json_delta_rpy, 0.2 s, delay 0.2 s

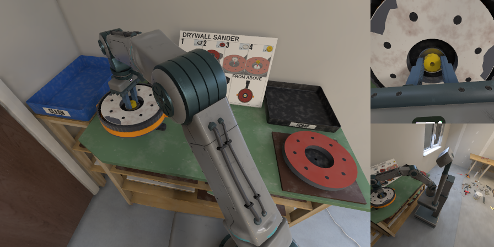R 481 434 135, 0 0 -100, -96 27 0, 30. Base. Head 8 48. Camera 1 161 591, 66 9 -75, 14 -99 0

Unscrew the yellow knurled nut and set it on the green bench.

{"arm": {"rotation": {"roll": 0.0, "pitch": 0.0, "yaw": 3.9}, "grip": 0.18}}
